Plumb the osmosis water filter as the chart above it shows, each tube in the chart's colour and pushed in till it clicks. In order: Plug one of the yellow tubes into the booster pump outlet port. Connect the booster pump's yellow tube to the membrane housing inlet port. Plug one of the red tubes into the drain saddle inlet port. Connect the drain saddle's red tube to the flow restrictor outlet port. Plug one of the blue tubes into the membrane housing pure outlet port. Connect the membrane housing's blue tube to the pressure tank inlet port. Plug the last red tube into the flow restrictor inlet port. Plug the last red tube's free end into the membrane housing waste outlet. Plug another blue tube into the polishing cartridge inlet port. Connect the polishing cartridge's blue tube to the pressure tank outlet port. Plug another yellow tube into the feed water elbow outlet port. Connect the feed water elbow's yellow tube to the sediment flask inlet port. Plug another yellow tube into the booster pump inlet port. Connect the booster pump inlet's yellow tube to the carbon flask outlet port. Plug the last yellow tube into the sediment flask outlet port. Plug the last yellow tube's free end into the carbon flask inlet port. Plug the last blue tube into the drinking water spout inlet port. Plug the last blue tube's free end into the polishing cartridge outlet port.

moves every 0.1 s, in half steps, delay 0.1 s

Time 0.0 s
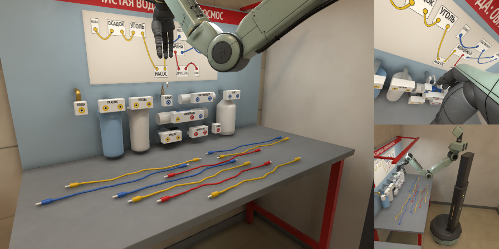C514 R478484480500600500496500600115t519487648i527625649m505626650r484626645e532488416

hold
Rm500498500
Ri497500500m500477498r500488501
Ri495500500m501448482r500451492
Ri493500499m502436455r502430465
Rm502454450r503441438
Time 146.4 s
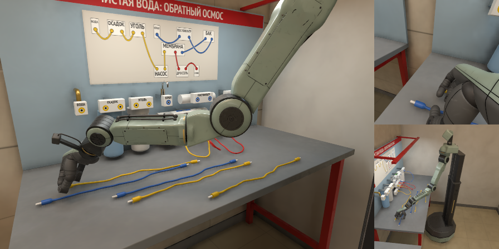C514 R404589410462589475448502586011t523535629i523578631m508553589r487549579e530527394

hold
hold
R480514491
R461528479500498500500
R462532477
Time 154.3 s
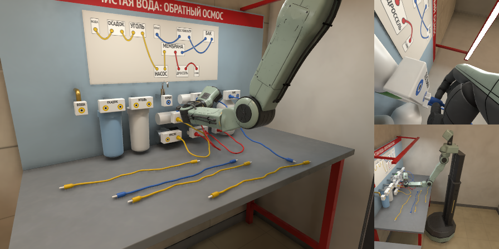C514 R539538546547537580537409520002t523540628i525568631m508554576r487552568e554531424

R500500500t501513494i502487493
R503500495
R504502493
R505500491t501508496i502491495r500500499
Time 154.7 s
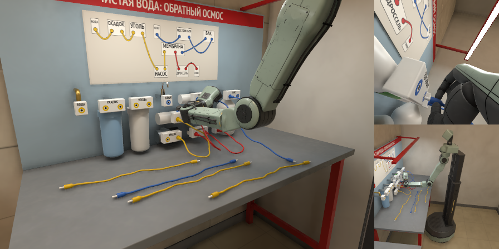C514 R539538546547537580537409520001t523541628i524568631m508554576r487552568e555531423

R504498493t500505498i501494497
hold
hold
hold
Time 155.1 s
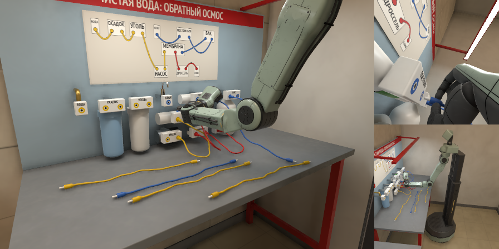C514 R540538545547537580537409520002t523540628i524568631m508554576r487552567e556532422

R501498503
R500496504
R499496506
R496498507
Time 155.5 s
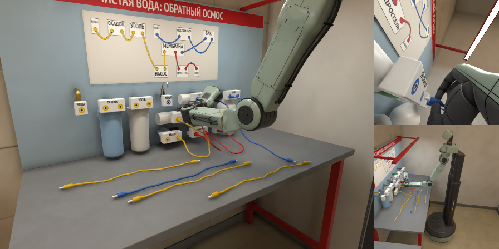C514 R540538545547537580537409520002t523540628i524568631m508554576r487552567e555532423

R496500507
R494500506
R497498505
hold
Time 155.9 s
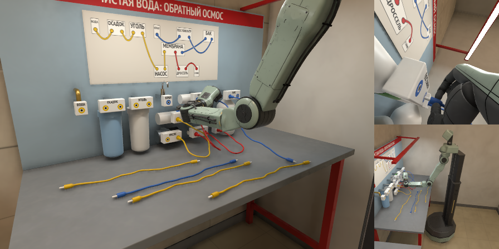C514 R539538547547537580537409520002t523540628i524568631m508554576r487552567e554531424

Rr500500501
hold
Rt500507497i501493496
R497500501t501511496i502489494m500500501r500499501
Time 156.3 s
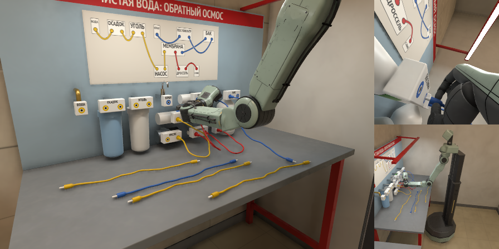C514 R539537547547537580537409520002t522540628i524568631m508554576r487552567e554531424

Rt501513495i503487493
R496500503
R495500504t502515493i503485491m500500499r500500499
R492502507t502517491i501482488
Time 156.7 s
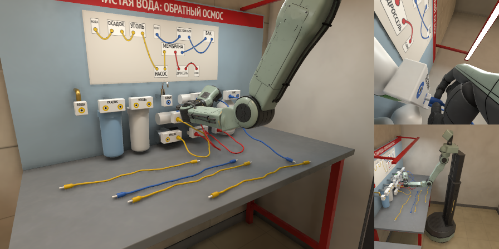C514 R539537547547537580537409520001t522541628i527568631m508554577r487551568e554531425

R490502510t503520489i503480486
R488502514t504522488i505478485
R487502516t505524486i506476483
R492502511498500499500t505525485i506474482
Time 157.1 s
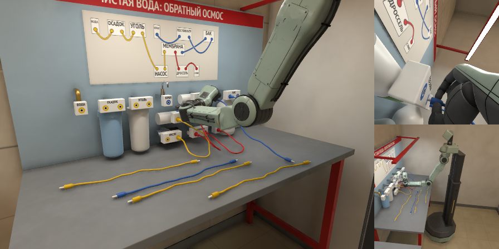C514 R537537549547537580537409520000t521542628i524568631m508554576r487551567e553530426

hold
hold
R498502504t503516492i503483490
R503502499t501503499i501497499
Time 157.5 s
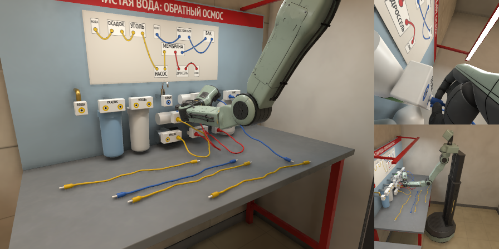C514 R537537549547537580537409520000t521542628i524568631m508554576r487551567e552529427

Rt499499500i499500500
R500502500t499499500i499501500
R502500496t499499499i499500499
R508500490t500499499i500500499
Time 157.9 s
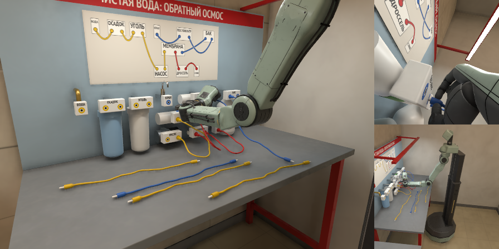C514 R537537549547537580537409520003t521540629i524569632m508554576r487551567e553530426

R513502489t500496499i499503499
R516504491t501495500i499507499m500499506r500498505
R512504495t501497501i499506500m500498509r500499506
Rt501500501m500499510r500499506
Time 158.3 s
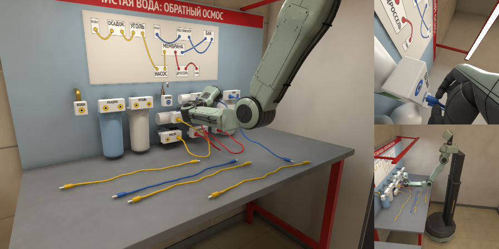C514 R540538547547537580537409520008t521536628i524573630m508553577r487551568e555531424

Rt501502500i500500501m500500507r500499507
Ri500499500m500501505r500499506
Rr500499505
Rt500501500m500500502
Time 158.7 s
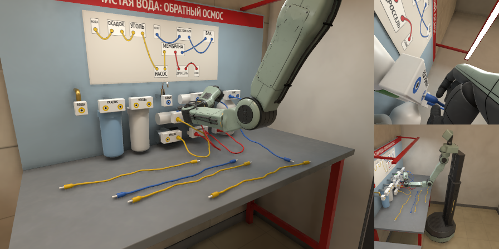C514 R540538547547537580537409520008t522537628i524576631m508552588r487549577e555532423

R503500499i500498500
Rt500504500i501495500
hold
Rt500503500i501495500
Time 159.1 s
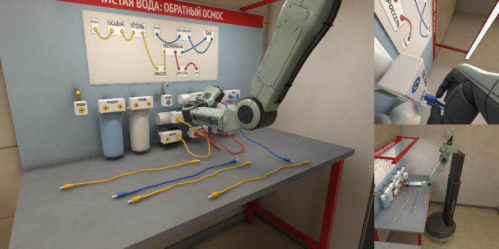C514 R541538547547537580537409520006t522538628i524574631m508552589r487548580e556532423

Rt500502500i500495500
Rt500503500i500495500
Rt500503500i500495500
Rt500499500i500499500
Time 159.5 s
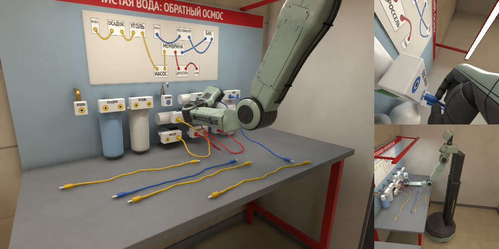C514 R541538546547537580537409520000t522541629i524568631m508552589r487548580e556532423

Rt501509496i502491495m500500498r500500498
Rt503518491i504483489m500500496r500500496
Rt504525486i505477484
R497500501t504525485i505477483m500500496r500500496
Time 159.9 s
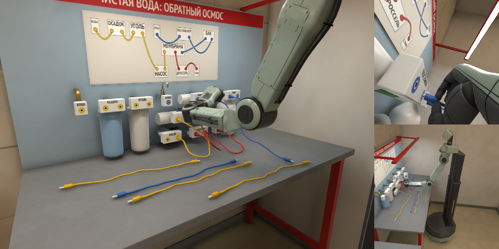C514 R541538546547537580537409520000t522543628i525566631m508552587r487548578e556532423

R495500502t504525484i505476482m500500496r500500497
R492502507t504525485m500500496r500500497
R486502513i505476483m500500496r500501497
R481504519m500500496r500501497
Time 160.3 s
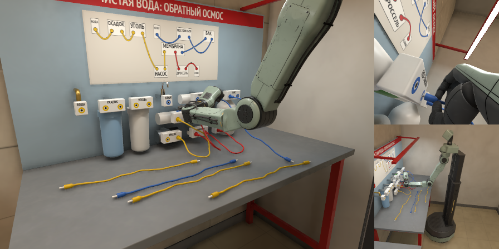C514 R541538547548537580537409520000t522544627i525566630m508552582r487548573e555531424

R477504522m500500496r500501497
R474504522r500501497
R476506523m500501498
R477504522
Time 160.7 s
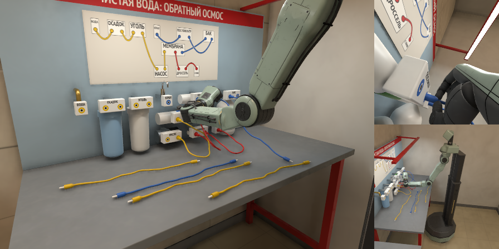C514 R540538548548537580537409519000t521545627i525566630m508552577r487550569e553530426

Ri506475483m500501499r500502499
R486504513
R496502503
R497502501
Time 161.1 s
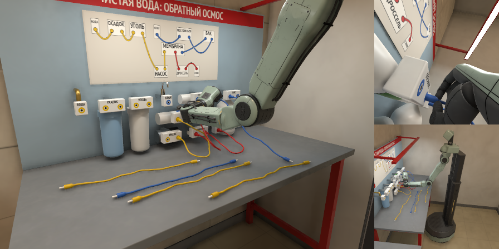C514 R540538548547537580538409519000t521545627i525566630m508554576r487552568e554530426

R496502503
hold
hold
R497502501t505522487i505478485m500500501r500499501
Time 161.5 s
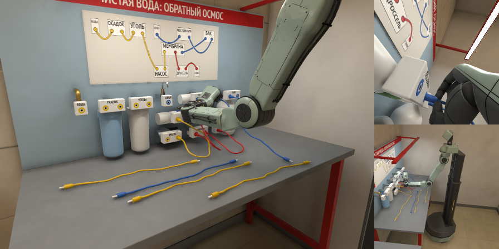C514 R540538548547537580537409520000t521545627i525566630m508554576r487552568e554531425

R498502499t503510494i502490493m500499505r500498505
R501502498t502496501i500506499m500500507r499499507
R498500495t501491501i498511500m500499511r500498509
R495492472t500490502i498512500r500498508
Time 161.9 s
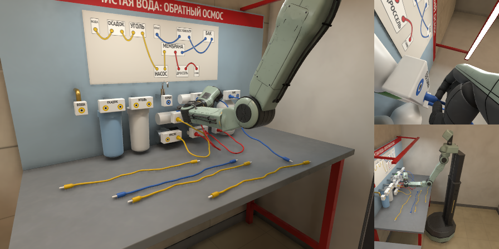C514 R540538547547537580537409520000t522544627i525568630m508553581r486550572e555531424

R495484447498502499500i499508501m500500506
R513490434494508499500t500498500i500502500
R539504432485514499500i500499500
R568522434473522499500
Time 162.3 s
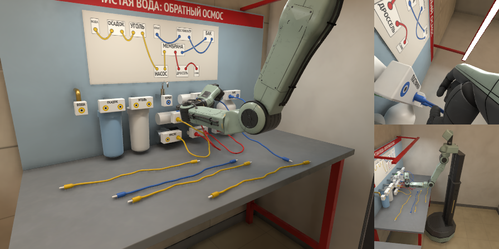C514 R540536538549539578537410521012t522534629i523579630m508553589r487548580e558534417

R589534437464528499500
R597542439459528500500
R599546440456526501500
R597548439453524502500
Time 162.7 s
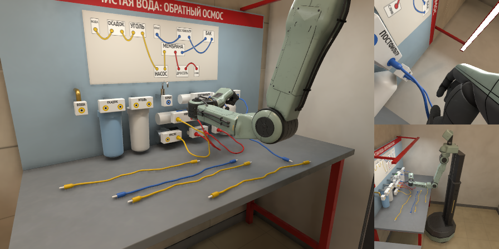C514 R559544522561556556542417537011t522535628i523578630m508553590r487548580e566538408

R597550439450522504500
R599552440447520505500
R599552440446518507500
R598552437447516510500
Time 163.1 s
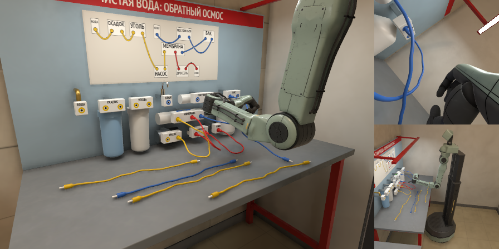C514 R581556507565573521552437557011t522535628i523578630m508553590r487548580e573540400

R596552436448512512500
R594552437450510516500
R587550440454508518500
R569556449464506517500
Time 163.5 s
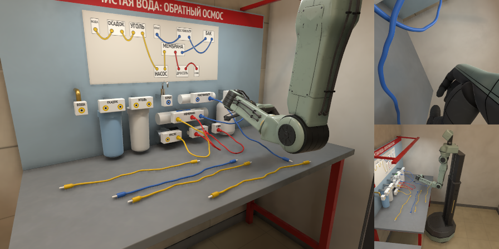C514 R604569489556580480564473572011t522535628i523578630m508553590r487548580e579540394

R548562462475504512500
R526562478485502506500
R510552490494500503500
R504530497
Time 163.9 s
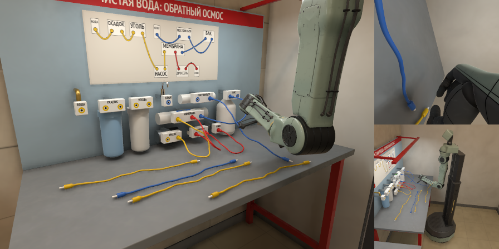C514 R612581482549580466567490574011t522535628i523578630m508553590r486548580e579540392

R500510500
hold
hold
R503512499506492510500
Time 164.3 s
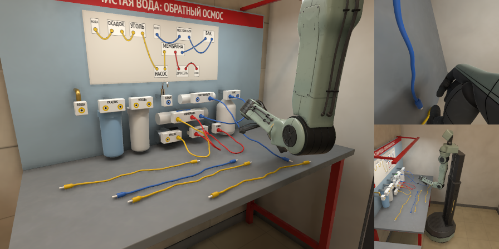C514 R613585481549580465567491574011t522535628i523578630m508553590r486548580e579540391

R505522498512482520500
R502522496518478526500
R497518496522478526500
R495522497519484519500
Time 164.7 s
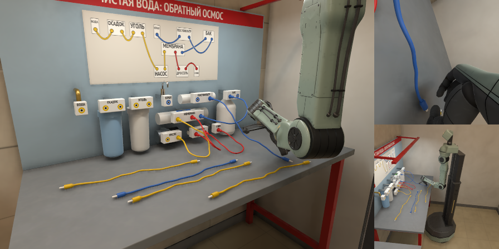C514 R613589482541588476559494580011t522535628i523578630m508553590r486548580e580540383

R494530499516490513500t500501500i500499500
R497536501508494507500t500504500i501495500
R500534500
R500520500502500501500t500504500i501495500
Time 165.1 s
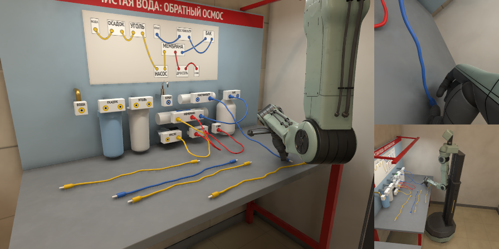C514 R611596482533594489553491584009t522536628i524576630m508553590r486548580e579539374

Ri500495500
R501502498i500495500
Rt501497500i499500500
Rt501502499i501497498m500500498r500500498
